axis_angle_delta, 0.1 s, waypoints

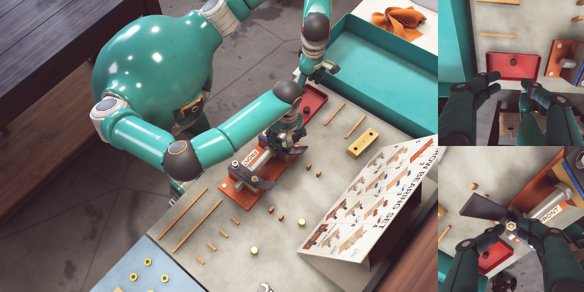R 469 51 108, 0 2 -100, -69 -72 -1, 20, tips 0 -19 146, 12 18 147, -12 18 147. L 420 238 142, -1 0 -100, -2 -100 0, 34, tips 0 26 145, 12 -25 146, -12 -25 147. Base. Camera 816 -483 1209, -39 32 -86, 76 64 -11

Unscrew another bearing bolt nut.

right position: 0.1 0.0 0.1; rotation: -0.01 0.02 -1.00 30.0; thumb: 0.0 0.0 0.0; index: 0.0 0.1 -0.1; middle: 0.0 0.0 0.0
left position: 0.0 0.0 0.0; rotation: 0.05 -0.05 1.00 0.5; gripper: 3.4; thumb: 0.0 0.1 0.0; index: 0.0 0.0 0.0; middle: 0.0 -0.1 0.0
base: 0.0 0.0 0.0
